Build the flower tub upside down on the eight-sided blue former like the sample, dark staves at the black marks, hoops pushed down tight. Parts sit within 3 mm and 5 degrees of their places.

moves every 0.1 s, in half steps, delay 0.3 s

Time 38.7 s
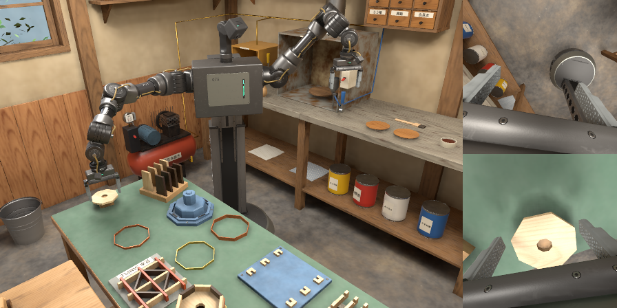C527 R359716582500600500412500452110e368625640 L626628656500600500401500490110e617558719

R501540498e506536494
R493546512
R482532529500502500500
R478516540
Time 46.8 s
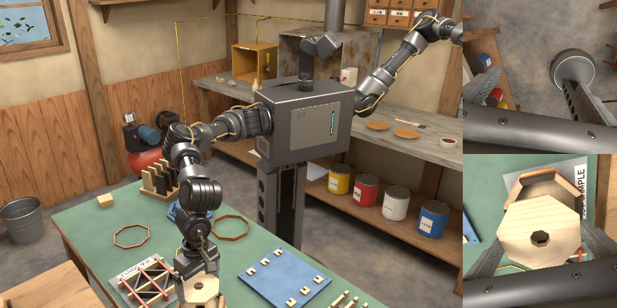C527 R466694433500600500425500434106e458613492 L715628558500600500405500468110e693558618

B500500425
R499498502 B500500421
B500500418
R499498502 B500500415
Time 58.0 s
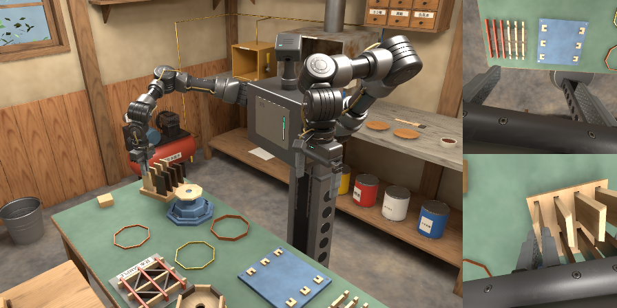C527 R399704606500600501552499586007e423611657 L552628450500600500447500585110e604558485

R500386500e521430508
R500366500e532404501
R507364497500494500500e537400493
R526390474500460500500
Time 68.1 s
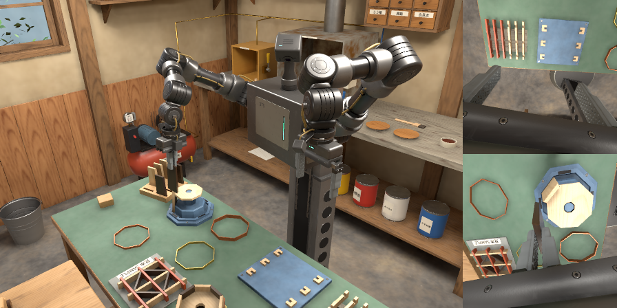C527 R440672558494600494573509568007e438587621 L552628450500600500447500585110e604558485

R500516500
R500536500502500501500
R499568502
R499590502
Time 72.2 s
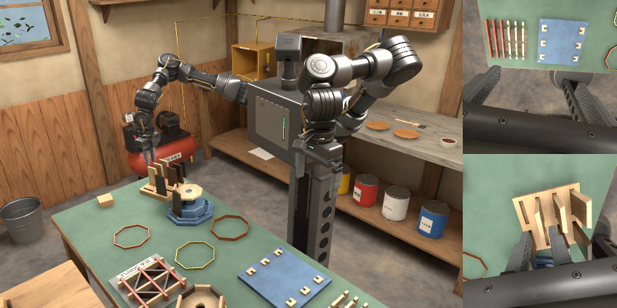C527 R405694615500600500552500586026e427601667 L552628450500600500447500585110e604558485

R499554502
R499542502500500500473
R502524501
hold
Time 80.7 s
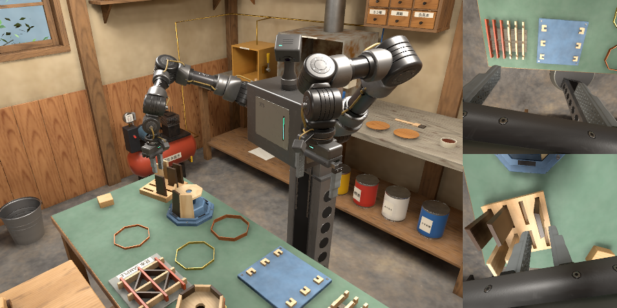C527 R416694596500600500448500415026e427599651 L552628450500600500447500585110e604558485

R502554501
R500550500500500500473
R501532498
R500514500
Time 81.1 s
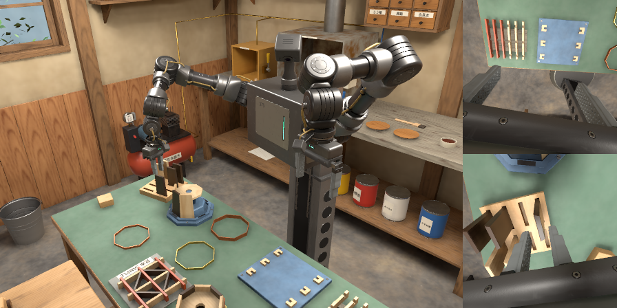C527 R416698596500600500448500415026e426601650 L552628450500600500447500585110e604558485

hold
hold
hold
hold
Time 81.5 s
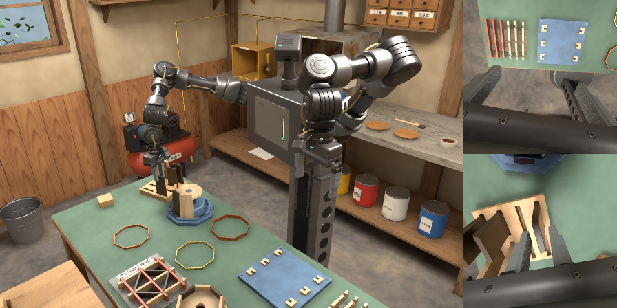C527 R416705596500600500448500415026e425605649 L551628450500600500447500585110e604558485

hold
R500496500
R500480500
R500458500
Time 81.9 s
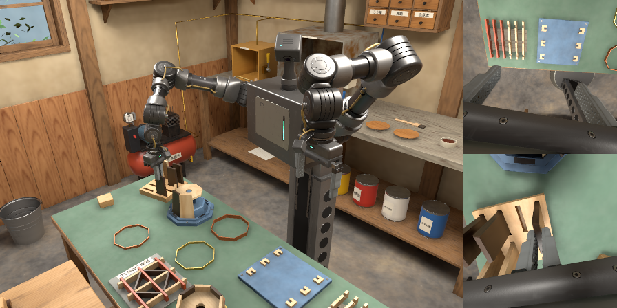C527 R416705596500600500448500415008e425605649 L551628450500600500447500585110e604558485

R500424500
R502396501
R503372499
R507370497500504500500
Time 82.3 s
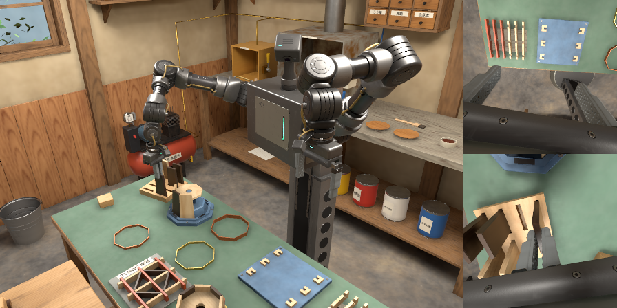C527 R416701596500600500448500415007e425603650 L551628450500600500447500585110e604558485

R525388478499530497500e532434494
R551420456499560497500
R574458433498590496500
R588488423498604496500e506496445
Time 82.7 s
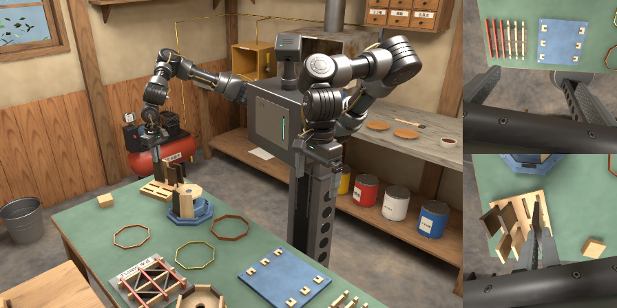C527 R417677596500600499446499416007e431588653 L552628450500600500447500585110e604558485

R595506418497612493500e509494433
R596510416498614492500e512496427
R596510416498616492500e510506424
R596510416499616490500e509518421
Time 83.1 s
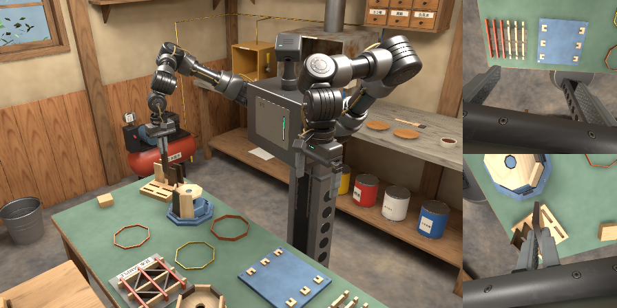C527 R429669585501600498413500451007e433585647 L552628450500600500447500585110e604558485

R593508419501612491500
R586508426501604491500
R568506443500582493500
R549504459499560494500
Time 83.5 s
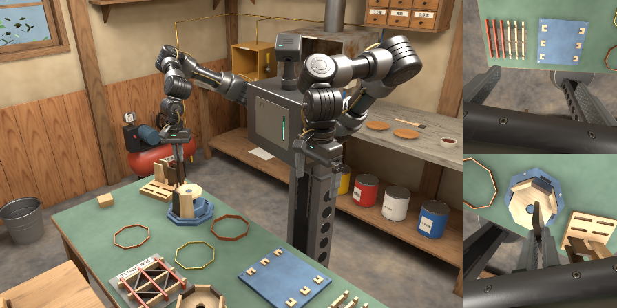C527 R449671568504600495405505531007e436586628 L552628450500600500447500585110e604558485

R524500480499534497500
R509500494
hold
hold
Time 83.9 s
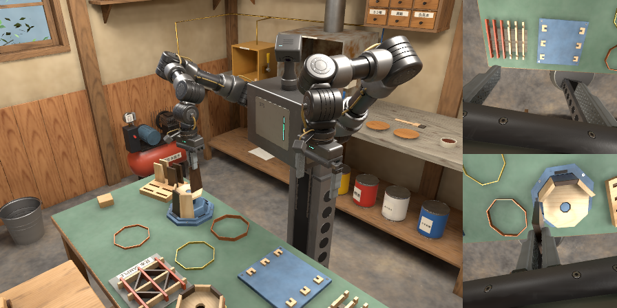C527 R461672557505600493432509573007e438589619 L552628450500600500447500585110e604558485

hold
R502516501
R502538501
R502570501
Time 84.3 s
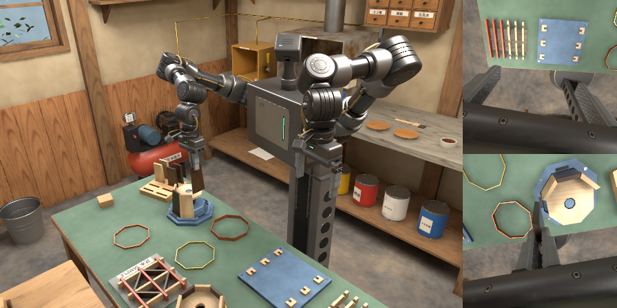C527 R462672557505600493434509575007e438589619 L551628450500600500447500585110e604558485

R499590502e485554479
R499600502
R499596502
R500578504500500500500
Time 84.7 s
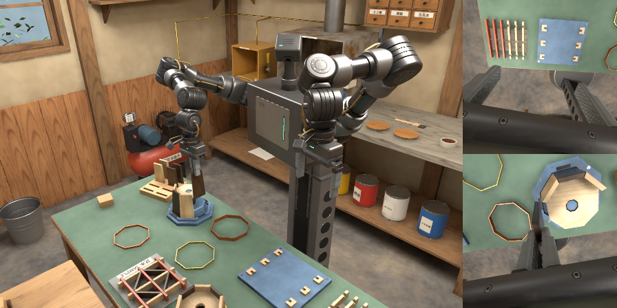C527 R462683557506600493434509575007e436596616 L552628450500600500447500585110e604558485

R497558505
R496540502
R497530501
R500516500
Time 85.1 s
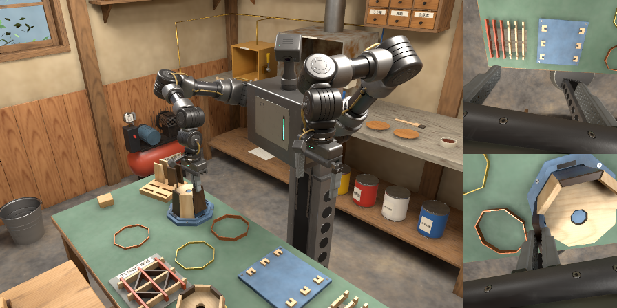C527 R462698557506600494434509575007e434605614 L551628450500600500447500585110e604558485

R500508500500500500516
hold
hold
hold
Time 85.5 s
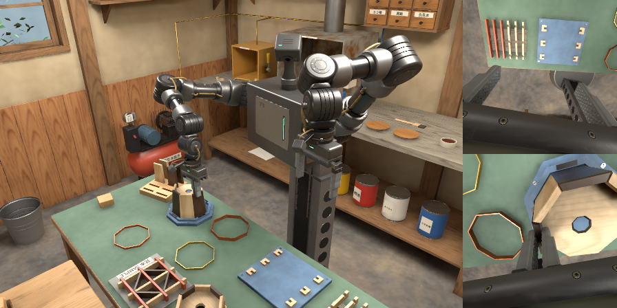C527 R461703558505600494434508575007e433610613 L551628450500600500447500585110e604558485

hold
hold
R499478502
R495458509500502500500
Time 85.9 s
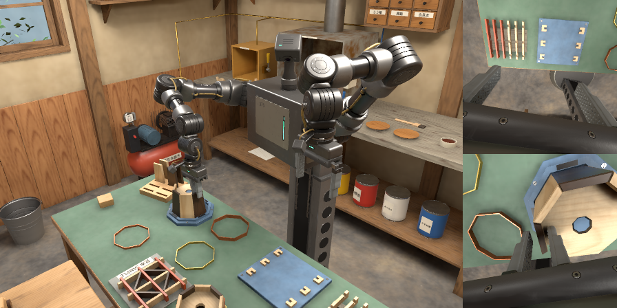C527 R461703557506600494434508575023e433610613 L551628450500600500447500585110e604558485

R476446532502514501500
R452452562504532500500
R430470591506548499500e471476600
R417488608506560499503e468490617
R410502619506564499500e471502623
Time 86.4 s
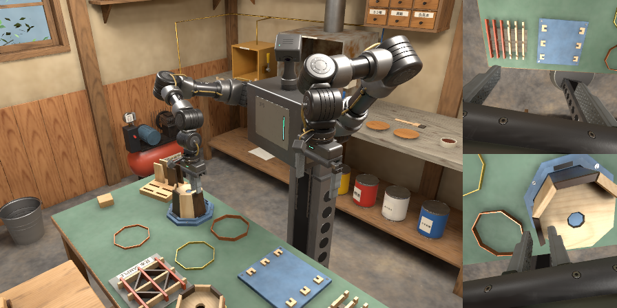C527 R459696561505600494438508578023e431605619 L552628449500600500447500585110e604558485

R408504619507566500500e476506626
R409502617506564501500
R412502615506564501500
R411502617506566501500e504492611
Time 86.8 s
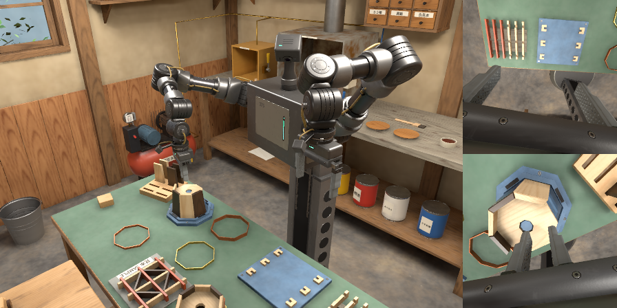C527 R445693578504600495467506594026e427603636 L551628450500600500447500585110e604558485

R410502616506566501500e510490605
R412502612503562502500e514496596
R419502605503558502500
R436502585503546502500
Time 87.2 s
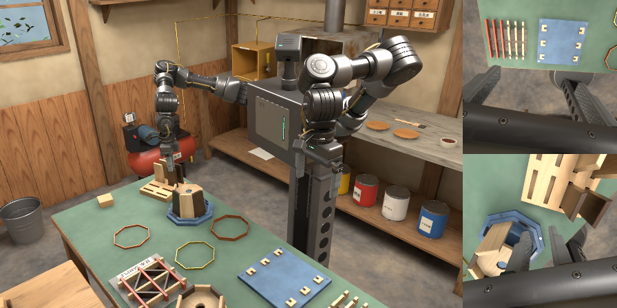C527 R426694602502600498514502599026e426604664 L551628450500600500447500585110e604558485

R454502559503534502500
R477502530
R491500511502506501500
hold
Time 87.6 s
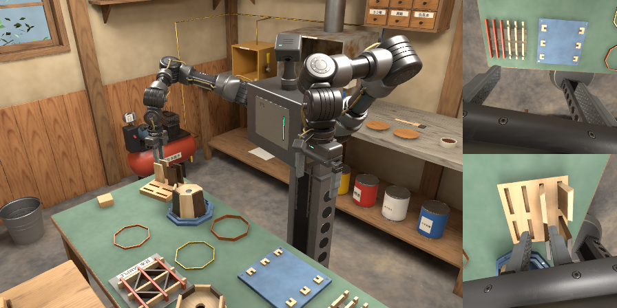C527 R412694621501600499548500588026e428606677 L551627450500600500447500585110e604558485

hold
hold
hold
R500518500
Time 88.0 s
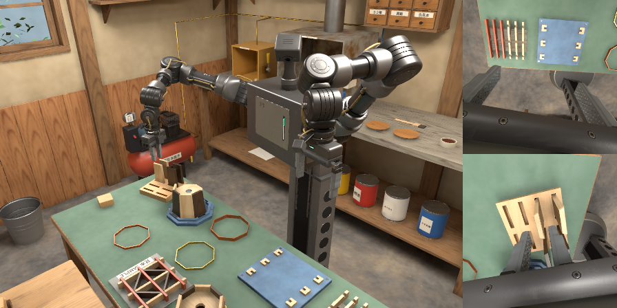C527 R410695623500600500552500585026e428606678 L552628450500600500447500585110e604558485

R500538500
R500552500
R500550500500500500473
R500534500
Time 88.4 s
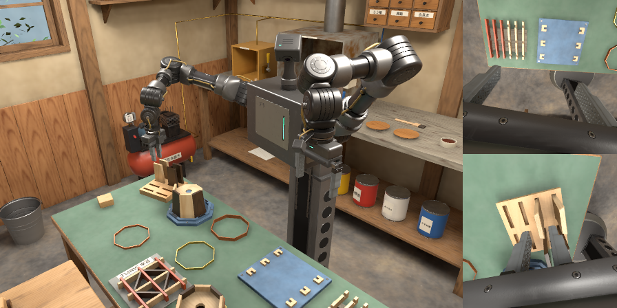C527 R410696623500600500552500585026e427608678 L552628450500600500447500585110e604558485

hold
hold
hold
R500500500
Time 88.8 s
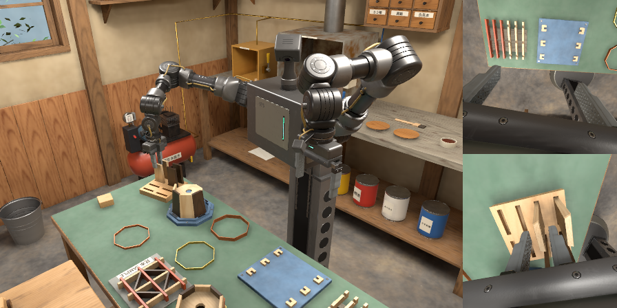C527 R410704623500600500552500585014e426612677 L551628450500600500447500585110e604558485

R500496500
R500480500
R500456500e509470505
R500422500e515452507
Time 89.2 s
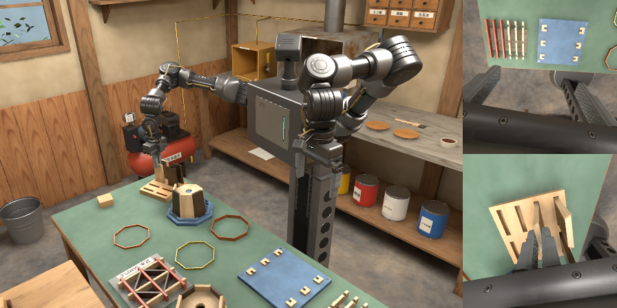C527 R410704623500600500552500585007e426612677 L552628450500600500447500585110e604558485

R500392500e521434508
R501370498e530414505
R506366494500502500500e537400497
R528390473501516498500e533410481
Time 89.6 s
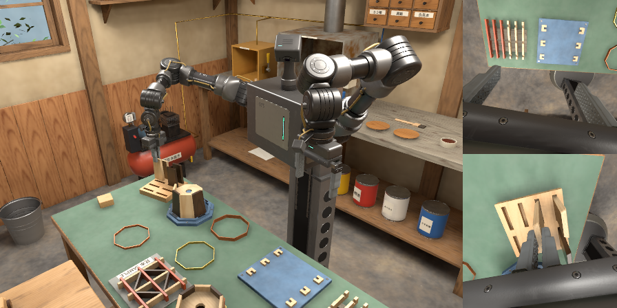C527 R410692623500600500552500585007e428604678 L551628450500600500447500585110e604558485

R557424446501530498500e521434462
R580464420502544497500e505462442
R593490407500550496500e495480431
R599504401500554493500e490490421
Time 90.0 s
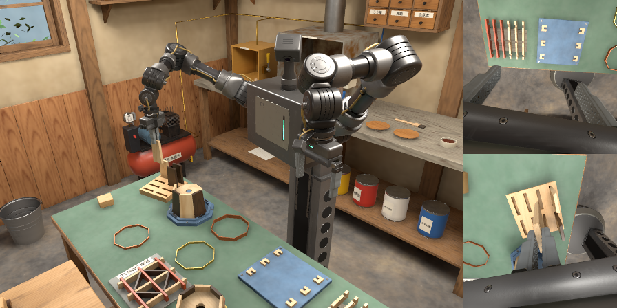C527 R413672621500600500557500582007e433591678 L552627450500600500447500585110e604558485

R601508400500556493500e493494413
R601508400501556494500e495496405
R603510402501556494500e499498398
R603508399501556494500e505498393
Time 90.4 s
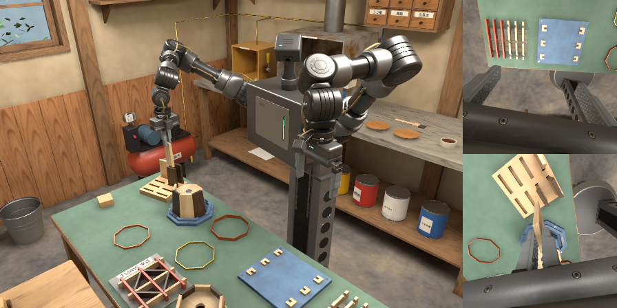C527 R430669604503600500580498560007e434585665 L551628450500600500447500585110e604558485

R601508400501554494500
R597508405503552495500
R591508413503548495500
R574506430500540496500
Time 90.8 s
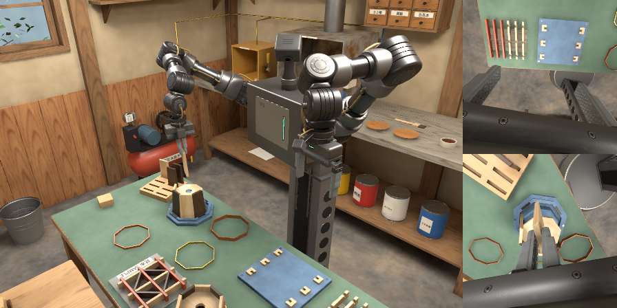C527 R451671583506600500597494523007e434584641 L551628450500600500447500585110e604558485

R551504452499528497500
R526502474499516497500
hold
hold
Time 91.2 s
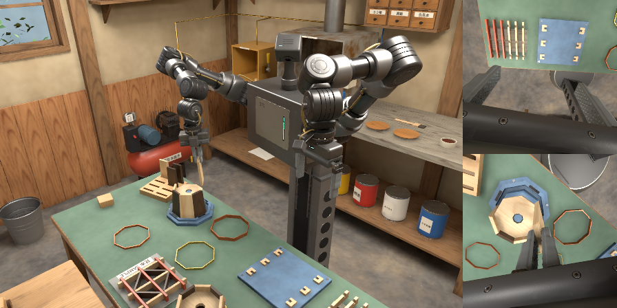C527 R465672570508600500600492498007e437585627 L552628449500600500447500585110e604558485

hold
hold
R500516500e500502496
R502536501
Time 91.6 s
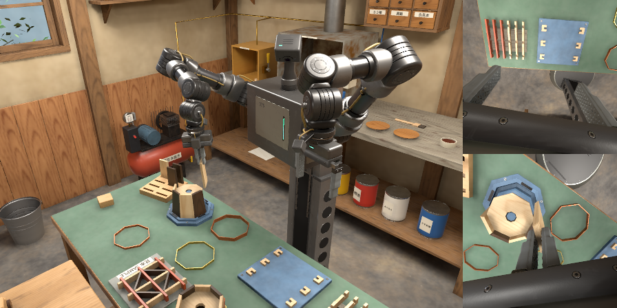C527 R467672568509600500599491494007e438586623 L551628450500600500447500585110e604558485

R502568501499500502500
R499590502
R497600501
R497594501
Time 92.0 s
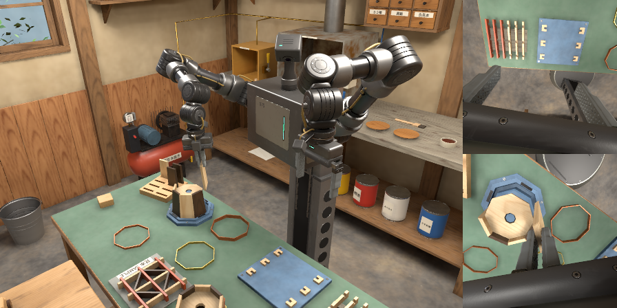C527 R467678568509600500599491494007e437589622 L552628450500600500447500585110e604558485

R497576501
R496560502e491540488
R496542500
R497530501
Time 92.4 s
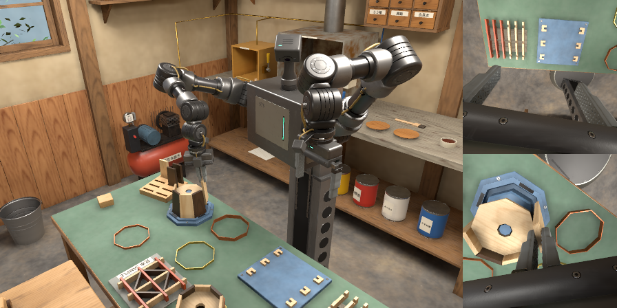C527 R467695568509600499599491494007e434599618 L551628450500600500447500585110e604558485

R500516500
R500506500500500500516
hold
hold
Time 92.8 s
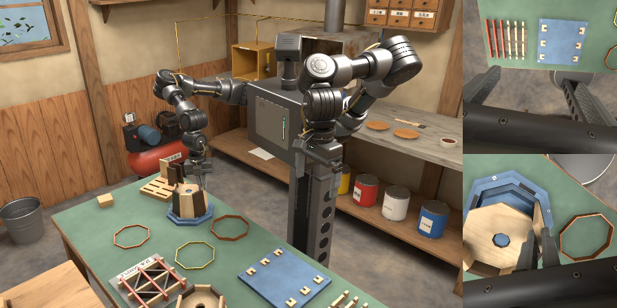C527 R466703568508600499599492494007e432606616 L551628450500600500447500585110e604558485

hold
hold
hold
R499484502
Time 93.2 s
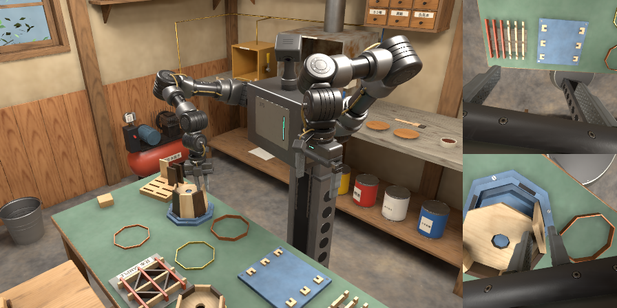C527 R466703568508600499599492494023e432606616 L552628450500600500447500585110e604558485

R495466504500498500500
R478450520499486502500
R460448541498472503500
R439464568497454505500
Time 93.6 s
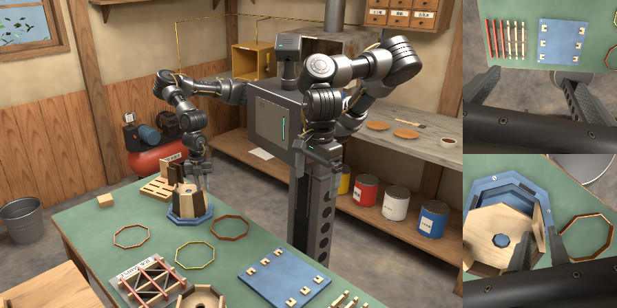C527 R466701568508600499599492494023e432606616 L551628450500600500447500585110e604558485

R424486589497440505503e478478600
R416502601497432505500e479488609
R414504602497430505500
R414504602499430506500
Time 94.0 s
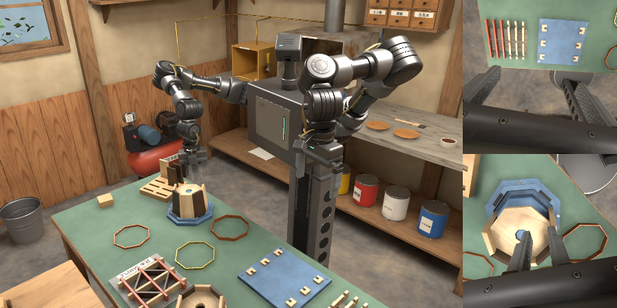C527 R456693579506600499598494521023e430598631 L552628450500600500447500585110e604558485

R415502600499430506500
R418504598500434507500e500502603
R426504589501438506500
R442502570501452506500
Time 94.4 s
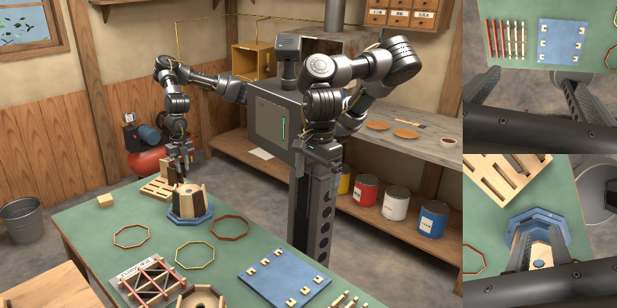C527 R440694598503600499579498561026e427598653 L551628450500600500447500585110e604558485

R461502549501466503500
R478500524501482503500
hold
hold
